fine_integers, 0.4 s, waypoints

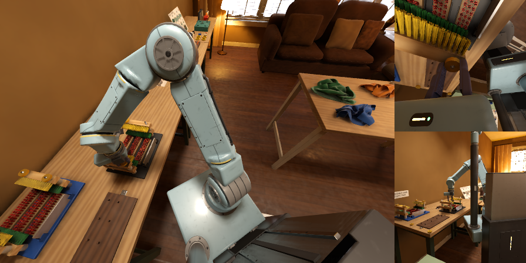R 347 307 941, 0 0 -100, -6 -100 0, 27. Camera 4 150 1463, 52 -28 -81, -47 -88 0
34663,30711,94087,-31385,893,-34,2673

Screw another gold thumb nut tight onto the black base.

33926,31021,94086,-29889,9644,-36,88
